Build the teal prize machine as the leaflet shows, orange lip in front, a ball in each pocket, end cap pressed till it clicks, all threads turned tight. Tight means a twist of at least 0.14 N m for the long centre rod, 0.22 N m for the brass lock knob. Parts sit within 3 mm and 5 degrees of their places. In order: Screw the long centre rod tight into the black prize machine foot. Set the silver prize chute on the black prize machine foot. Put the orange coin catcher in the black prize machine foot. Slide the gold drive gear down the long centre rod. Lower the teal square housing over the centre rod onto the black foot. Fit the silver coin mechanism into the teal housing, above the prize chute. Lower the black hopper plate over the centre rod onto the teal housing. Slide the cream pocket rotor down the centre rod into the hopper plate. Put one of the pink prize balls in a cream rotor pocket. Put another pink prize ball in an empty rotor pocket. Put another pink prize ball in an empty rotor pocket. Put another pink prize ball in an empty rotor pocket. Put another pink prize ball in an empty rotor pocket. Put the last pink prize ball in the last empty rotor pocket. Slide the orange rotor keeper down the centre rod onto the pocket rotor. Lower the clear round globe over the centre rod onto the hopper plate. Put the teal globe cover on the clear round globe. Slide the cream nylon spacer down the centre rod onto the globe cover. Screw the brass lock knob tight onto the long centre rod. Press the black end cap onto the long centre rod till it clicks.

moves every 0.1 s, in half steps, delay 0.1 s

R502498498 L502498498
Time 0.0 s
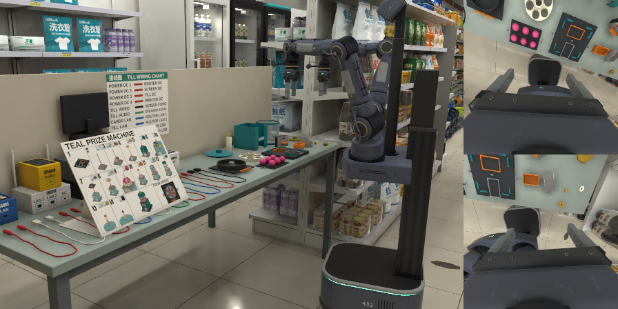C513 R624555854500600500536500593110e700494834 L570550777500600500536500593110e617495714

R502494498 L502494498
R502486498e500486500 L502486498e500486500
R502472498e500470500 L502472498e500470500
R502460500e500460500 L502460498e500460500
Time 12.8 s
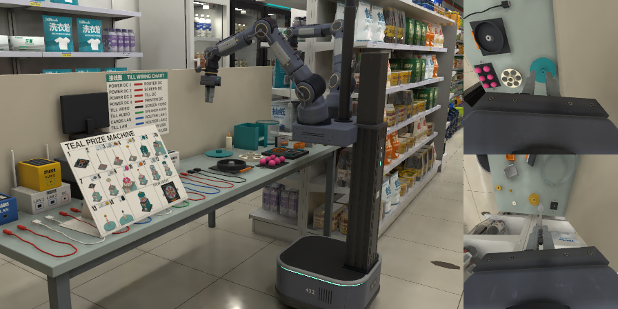C513 R589527927500600500409500540007e649467875 L470564795488599491442500581021e537473762

L500536498496526510500
L500516498498512504500
hold
L500498498500500500500
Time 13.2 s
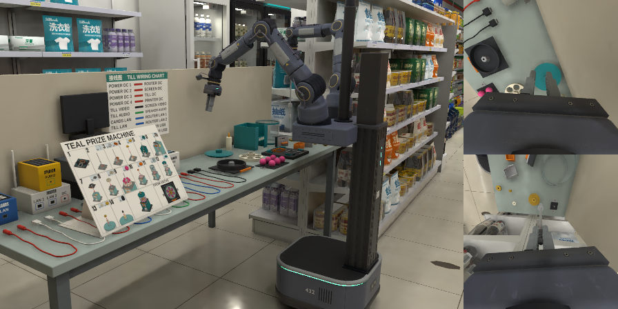C513 R589527927500600500409500541007e649466875 L470571795481598490456500590021e537473762

hold
hold
B493502500
B481505500
B468508499
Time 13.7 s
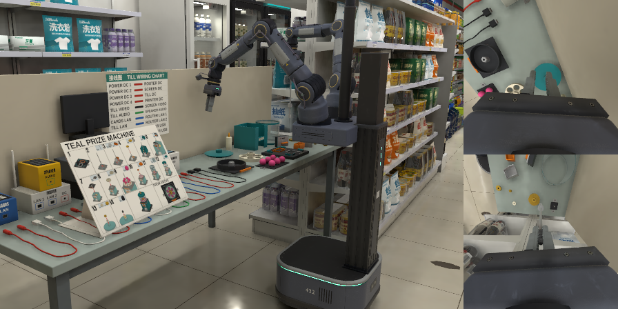C513 R590528926500600499409501541007e651466873 L471571794482598490456501590021e539473760

B457511499
B447514499
B443515499
B440515499
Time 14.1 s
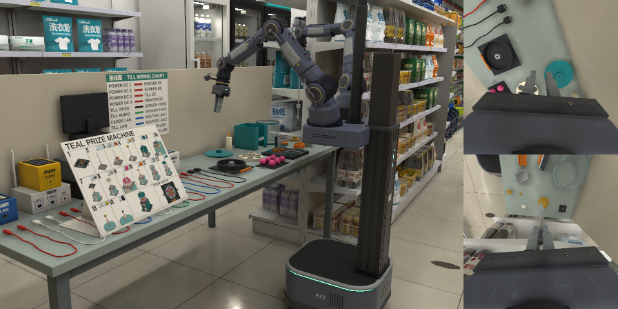C513 R605527910500600500409500541007e666466856 L485570778481598491456500590021e554473743

B441515499
B444514499
B451512499
R500498500 B460510499
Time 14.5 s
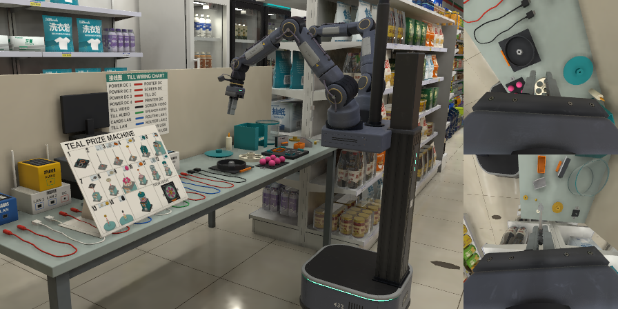C513 R622527891500600500409500541007e683467838 L502570760481598491456500590021e570473726

B474507500
B487504500
hold
hold
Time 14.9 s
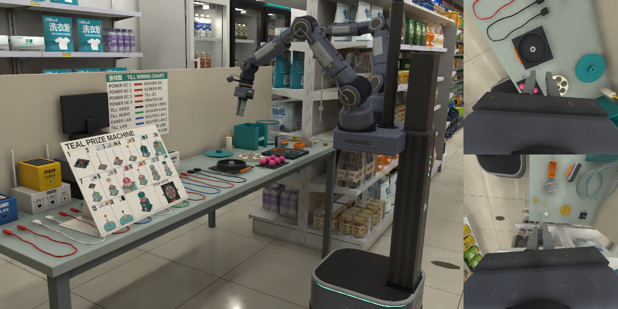C513 R629527884500600500409500541007e688467832 L509570752481598491456500590021e575473720

hold
hold
hold
hold
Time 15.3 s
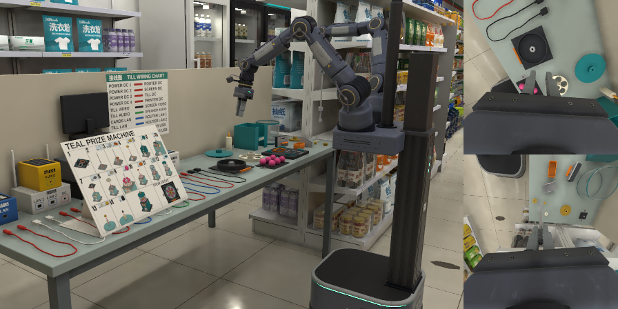C513 R629527884500600500409500541007e688466832 L508571753481598491456500590021e575473720

hold
R488500482500488500500
R472502464500472500500
R454506446500458500500
